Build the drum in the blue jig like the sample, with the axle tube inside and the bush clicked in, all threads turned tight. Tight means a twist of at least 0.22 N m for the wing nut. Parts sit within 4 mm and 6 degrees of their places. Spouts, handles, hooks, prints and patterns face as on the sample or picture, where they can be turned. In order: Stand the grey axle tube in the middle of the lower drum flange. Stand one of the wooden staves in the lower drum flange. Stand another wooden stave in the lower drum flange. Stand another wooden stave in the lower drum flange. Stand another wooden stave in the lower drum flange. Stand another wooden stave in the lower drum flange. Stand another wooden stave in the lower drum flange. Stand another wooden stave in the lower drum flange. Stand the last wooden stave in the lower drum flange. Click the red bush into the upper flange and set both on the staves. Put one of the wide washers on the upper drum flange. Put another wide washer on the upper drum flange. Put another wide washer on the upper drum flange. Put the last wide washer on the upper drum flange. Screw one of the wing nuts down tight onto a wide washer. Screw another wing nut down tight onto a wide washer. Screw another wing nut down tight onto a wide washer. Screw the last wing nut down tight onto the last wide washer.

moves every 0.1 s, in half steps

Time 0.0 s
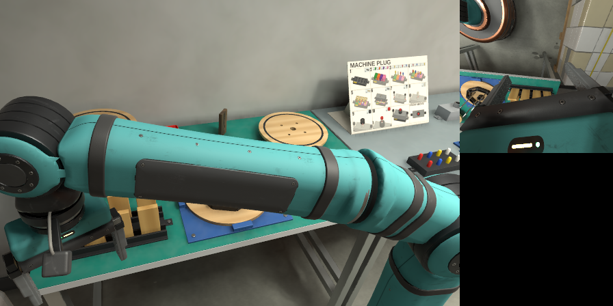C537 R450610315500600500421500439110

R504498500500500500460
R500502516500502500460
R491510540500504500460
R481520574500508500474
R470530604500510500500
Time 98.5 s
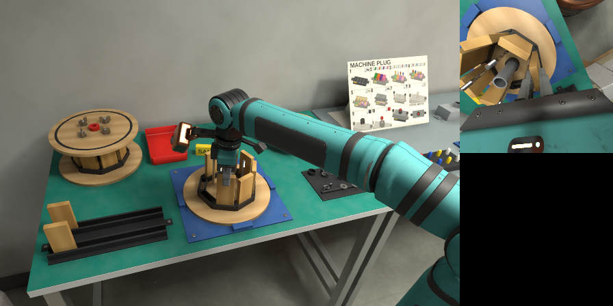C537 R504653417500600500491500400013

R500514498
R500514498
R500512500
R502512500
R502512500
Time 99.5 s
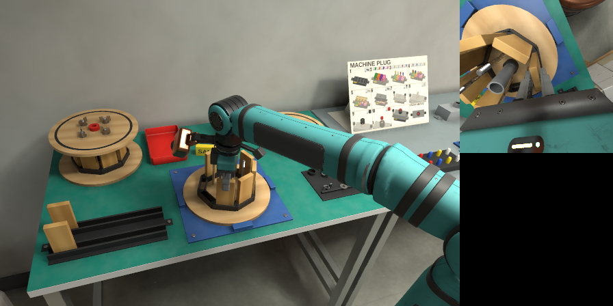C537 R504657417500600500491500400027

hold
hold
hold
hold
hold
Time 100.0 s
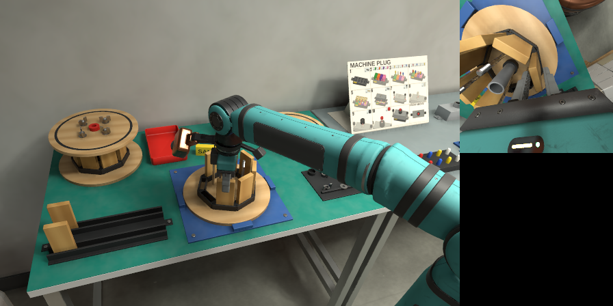C537 R504657417500600500491500400028

hold
hold
hold
hold
R502472498
R502442498
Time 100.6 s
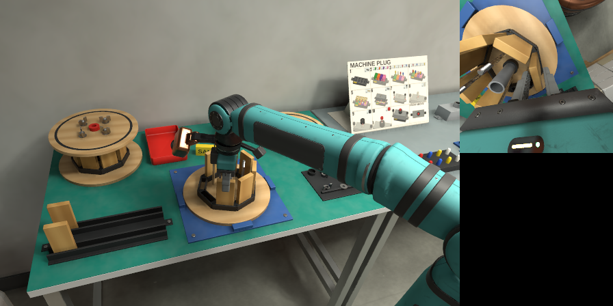C537 R504655417500600500491500400028

R500402498
R498378498
R484370494500498500500
R464380485500496500500
R430422471500492500500
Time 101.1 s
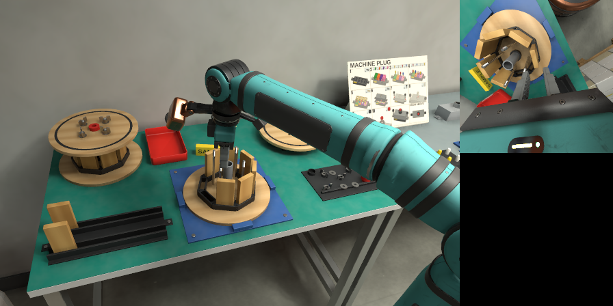C537 R502634416500600501492501400028

R401468456500488500512
R379506448498486500500
R369522444498486500500
R369526444498486500500
R369526444500486502500
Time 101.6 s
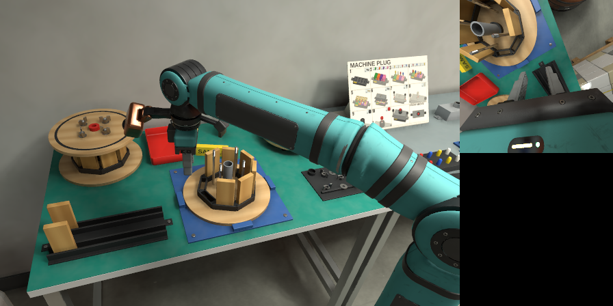C537 R476633406501600500502500400040

R369528444500484502500
R369528446500484502500
R367528446500484502500
R369528446500486502500
R369526444500486502500
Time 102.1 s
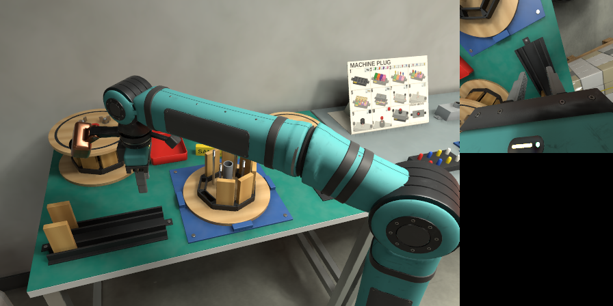C537 R449639395500600501512501401040

R369528444498486502500
R369528444498486500500
R371528446498486500500
R371526446500486500500
R373526448500486502500
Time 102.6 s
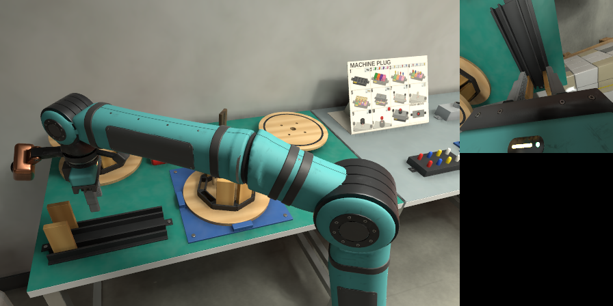C537 R425644385501600500521500402040

R383522450500486502500
R397520456500488502500
R421514465500490502500
R442510475
R466506485498496502500
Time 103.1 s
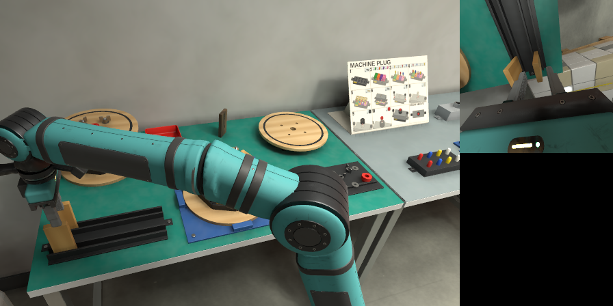C537 R405649377500600501529501404040

hold
hold
R502498498500500500500
hold
hold
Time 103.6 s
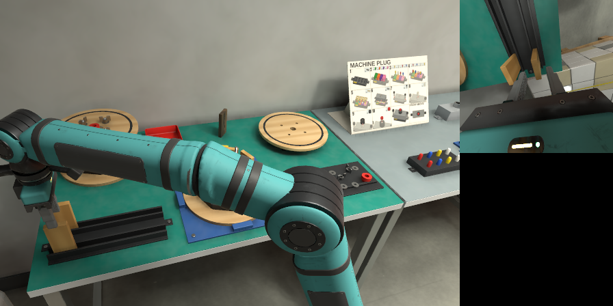C537 R402649376500600500530500405040

R504496500
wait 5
R504496500
hold
hold
R500512500500500500494
R498530500
R496546498
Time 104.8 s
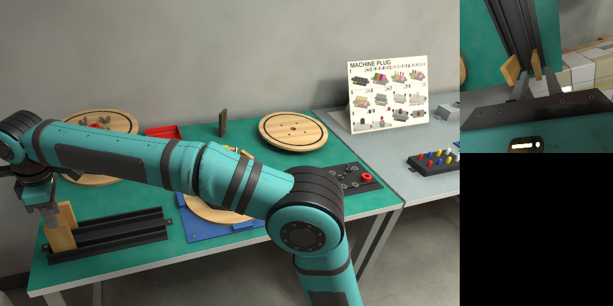C537 R403650376500600500530500405034

R498550498
R502542498
R504532500
R504518500
hold
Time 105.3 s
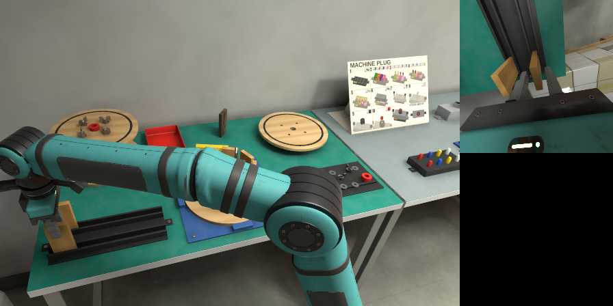C537 R402659376500600500530500405034

hold
hold
hold
R502496500500500500466
hold
hold
